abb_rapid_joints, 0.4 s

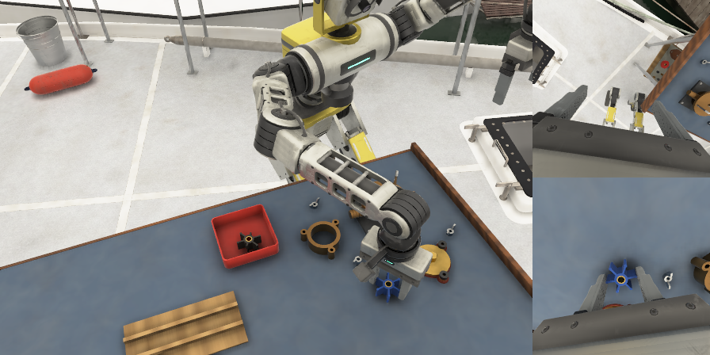R joints 111 33 -118 49 -67 89 -98, 580 -332 871, 0 0 -100, -95 -33 0, 49. L joints 138 22 -117 74 -47 98 -136, 459 132 1041, 0 0 -100, 0 -100 0, 110. Torso joints 237. Base. Camera 857 -721 1642, -61 34 -72, 55 83 -8
T_ROB_R: MoveAbsJ [110.9,33.5,-118.0,49.4,-66.6,89.5,-97.5], vmax, fine, tool0;
T_ROB_R: g_MoveTo 49.4;
T_ROB_L: MoveAbsJ [138.2,22.1,-117.1,73.8,-46.7,98.1,-136.0], vmax, fine, tool0;
T_ROB_L: g_MoveTo 110.0;
Set_torso [237.1];
Set_base [0.0,0.0,0.0];

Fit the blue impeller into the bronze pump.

T_ROB_R: MoveAbsJ [117.2,31.4,-119.6,47.0,-63.6,95.4,-97.4], vmax, fine, tool0;
T_ROB_R: g_MoveTo 49.2;
T_ROB_L: MoveAbsJ [138.3,22.1,-117.0,73.8,-46.7,98.2,-136.0], vmax, fine, tool0;
Set_base [-0.1,0.0,0.0];
